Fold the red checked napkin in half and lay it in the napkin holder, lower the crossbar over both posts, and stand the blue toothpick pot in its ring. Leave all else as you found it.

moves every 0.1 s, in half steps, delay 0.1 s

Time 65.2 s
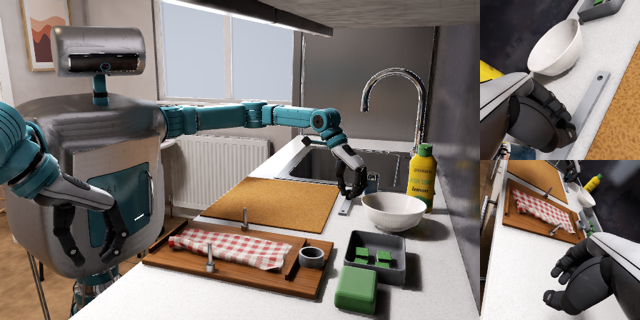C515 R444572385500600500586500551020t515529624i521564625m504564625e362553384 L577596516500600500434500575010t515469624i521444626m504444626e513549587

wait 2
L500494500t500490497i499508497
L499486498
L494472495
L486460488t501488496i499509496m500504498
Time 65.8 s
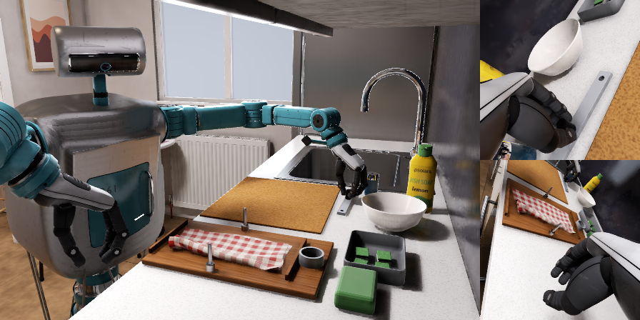C515 R444572385500600500586500551020t515529624i521564625m504564625e362553384 L577595516499600500433500575010t515469624i522445626m504444625e513549587

L474448477t502486496
L459442463e501472494
L446440450
L435444443t502487496
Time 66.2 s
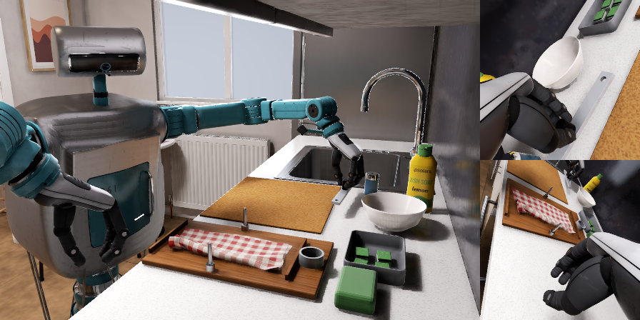C515 R444572385500600500586500551020t515529624i521564625m504564625e362553384 L572586511500600500433500575009t515468624i522445625m504444625e513546587

L430454439
L428464436500498500500
L426476432
L422486430e511482463
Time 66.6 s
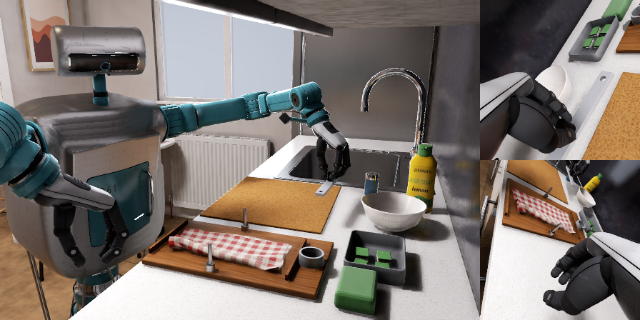C515 R444572385500600500586500551020t515529624i521564625m504564625e362553384 L556576497500600500433500574009t515468624i522445625m504444625e515541581

L422492430e510478459
L419496430500498500500
L419496430
L419496430
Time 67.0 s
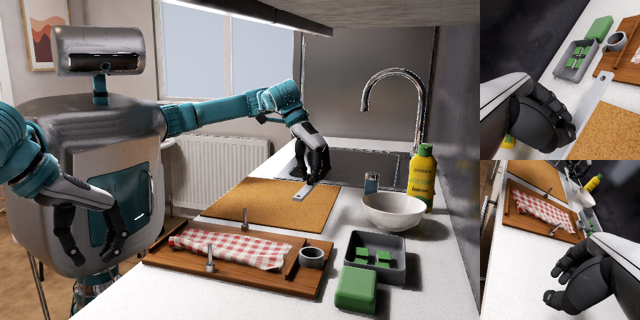C515 R444571385500600500586500551020t515529624i521564625m504564625e362553384 L539574482500600500432500573009t515468624i522445625m504444625e517537571

L421496429
L421496429501498502500e503478424
L421496429e499476418
L421494429e494478419
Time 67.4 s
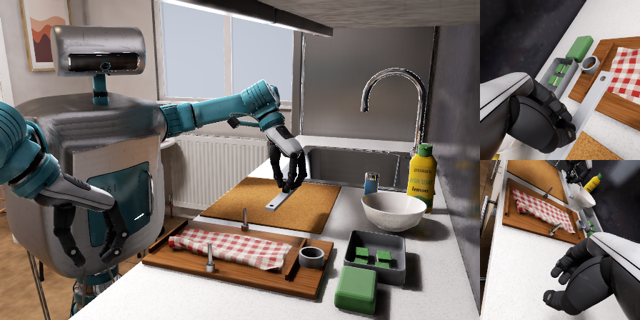C515 R444572385500600500586500551020t515529624i521564625m504564625e362553384 L524574470500600500432500573009t515468624i522445625m504444625e518535560

L419496430e489482415
L419496430498498501500e482480412
L423500432
L428504436
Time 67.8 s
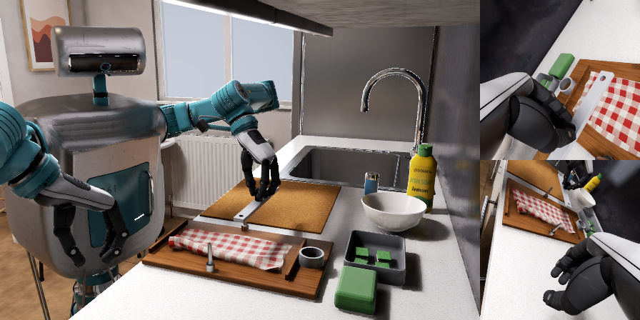C515 R444572385500600500586500551020t515529624i521564625m504564625e362553384 L507573455499600500431500572009t515468624i522445625m504444625e516530542

L442506448499500498500
L456510462
L475510478
L488508489t503487496i499510496
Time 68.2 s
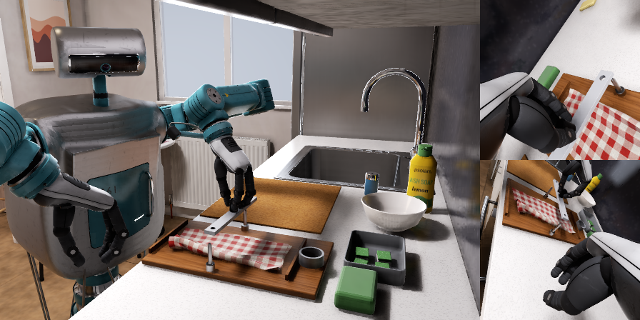C515 R444572385500600500586500551020t515529624i521564625m504564625e362554384 L495575444500600500430500572009t515468624i522445625m504444625e511530527

hold
hold
hold
L500500500500498500500
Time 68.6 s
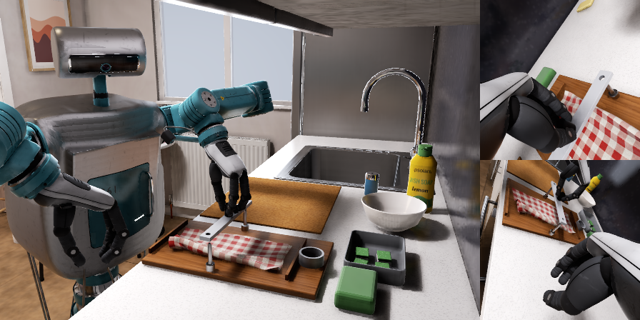C515 R444572385500600500586500551020t515529624i521564625m504564625e362554384 L493576442500600500431500572009t516468624i522445625m504444625e510530526

L500502497500496500500
L499506496500494500500
L500508497
L500508500
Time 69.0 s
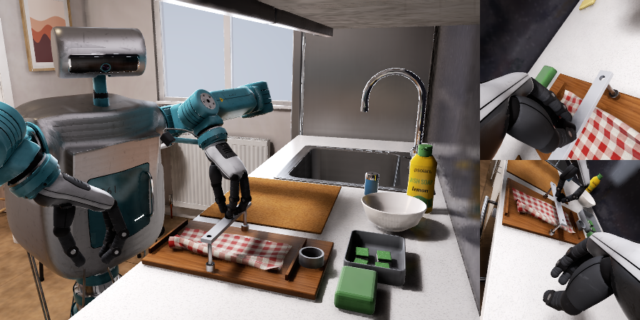C515 R444572385500600500586500551020t515529624i521564625m504564625e362554384 L493577442500600500428500570009t516468624i522445625m504444625e510530525

L500508500
L500508500
L500510500
L500510500
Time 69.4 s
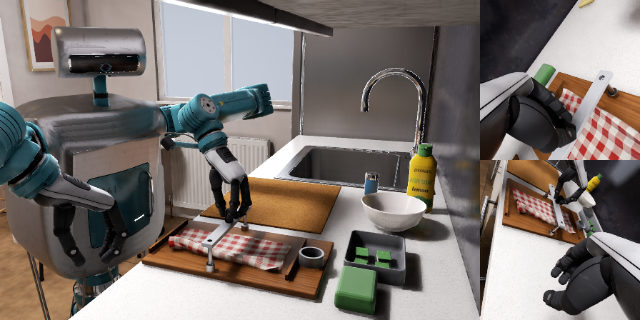C515 R444572385500600500586500551020t515529624i521564625m504564625e362554384 L493580442500600500428500570009t516468624i522445625m504444625e510532524

L500508500
L500508500
L498510501502500499500e499500498
L498510501e499500498
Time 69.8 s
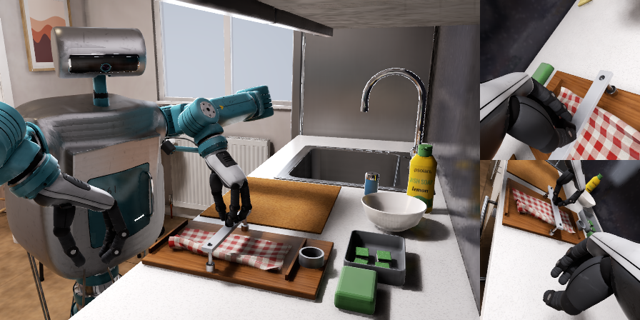C515 R444572385500600500586500551020t515529624i521564625m504564625e362554384 L494582442500600500428500570009t516468624i522445625m504444625e511533524

L500508500e499500498
L500510500e500500500
L500508500e501502502
L500508500
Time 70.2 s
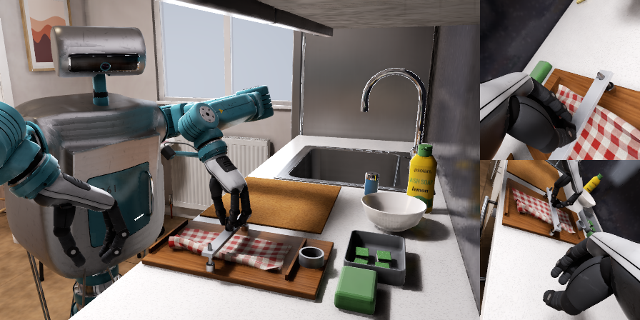C515 R444572385500600500586500551020t515529624i521564625m504564625e362553384 L493584442501600500428500570009t516468624i522445625m504444625e510533524

L500508500
L500510500
L500510500
L500510500
